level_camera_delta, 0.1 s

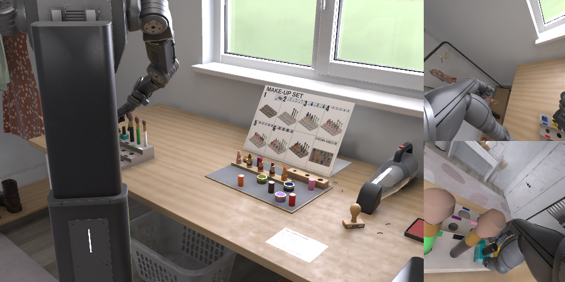R -380 652 1826, -1 100 1, -95 0 -31, 27, tips 13 19 105, 21 59 105, 5 59 105, -9 35 50, -19 34 45. L -489 160 1830, 0 100 0, 13 0 -99, 81, tips 13 10 103, 18 -89 104, 3 -90 105, -11 -90 102, -24 -88 86. Base. Camera 1511, 0 36 93, 100 0 0

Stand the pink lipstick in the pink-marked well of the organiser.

R501493500500500500501t500499500i499501500m500501500r500499504l501500503 L500500500 B500500500
